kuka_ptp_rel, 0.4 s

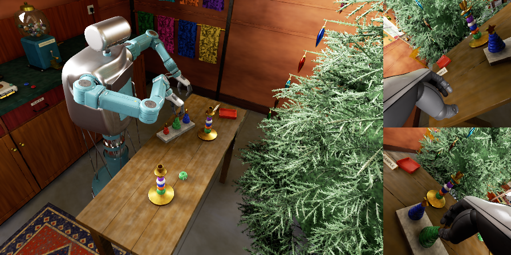R joints 83 0 -91 102 43 -106 109, 426 60 139, -1 1 -100, 98 -22 -1, 10, tips 14 34 124, 23 56 124, 6 61 125. L joints 100 87 -117 133 38 -52 65, 401 347 104, 0 0 -100, -100 0 0, 30, tips 15 -24 124, 24 -69 126, 6 -69 125. Torso joints 321. Base. Camera 704 -1074 1010, -12 76 -64, 98 21 6

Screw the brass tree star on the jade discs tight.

R: PTP_REL {A1 4.90, A2 -10.26, A3 -3.80, A4 -17.61, A5 16.31, A6 -8.09, A7 28.12}
R: GRIP(0.0)
R: SET_thumb({thumb_x 0.2, thumb_y 4.2, thumb_z -2.1})
R: SET_index({index_x -0.4, index_y -3.3, index_z -1.4})
R: SET_middle({middle_x 0.2, middle_y -3.9, middle_z -1.6})
L: PTP_REL {A1 0.04, A2 -0.03, A3 0.03, A4 0.12, A5 -0.02, A6 -0.15, A7 0.08}
L: GRIP(29.8)
